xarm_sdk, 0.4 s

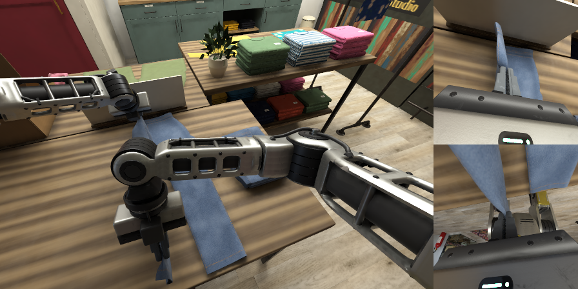R 193 110 930, -43 -6 -90, 31 -95 -8, 4. L 618 277 944, 58 19 -79, 31 -95 0, 4. Base. Head 0 49. Camera 119 0 1342, 66 0 -75, 0 -100 0
right.set_servo_cartesian([192.8, 110.0, 930.4, -174.7, 25.2, 20.4])
right.set_gripper_position(28)
left.set_servo_cartesian([617.7, 277.1, 943.6, 179.9, -37.6, 17.9])
left.set_gripper_position(31)
base.move(0.0, 0.0, 0.0)
head.move(-0.1, 48.6)

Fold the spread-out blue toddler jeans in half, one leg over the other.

right.set_servo_cartesian([190.2, 113.7, 931.1, -174.7, 25.2, 21.4])
left.set_servo_cartesian([612.3, 289.7, 944.1, 179.9, -37.6, 19.3])
left.set_gripper_position(27)
base.move(0.0, 0.0, -0.4)
head.move(0.1, 48.6)
